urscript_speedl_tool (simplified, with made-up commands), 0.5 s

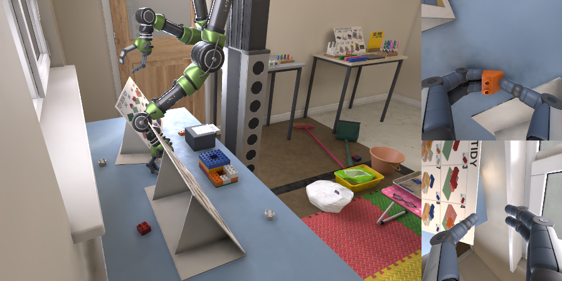R -383 317 1332, -60 70 -38, -65 -71 -28, 46, tips 0 -32 146, 12 31 147, -12 32 147. L -183 660 942, 0 100 0, 97 0 -24, 23, tips 0 20 126, 12 -20 130, -12 -20 130. Base. Camera 660, 0 47 88, 100 -1 0

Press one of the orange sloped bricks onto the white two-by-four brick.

right: speedl(in_tool([0.000, 0.000, 0.000, 0.00, 0.00, 0.00]), a=5)
right: rq_move(162)
right: set_thumb([0.000, 0.000, 0.000])
right: set_index([0.000, 0.000, 0.000])
right: set_middle([0.000, 0.000, 0.000])
left: speedl(in_tool([0.039, 0.032, -0.062, 0.05, -0.05, -0.42]), a=5)
left: rq_move(241)
left: set_thumb([0.000, 0.000, 0.000])
left: set_index([0.000, 0.004, 0.000])
left: set_middle([0.000, 0.005, -0.002])
set_base([0.000, 0.000, 0.000])
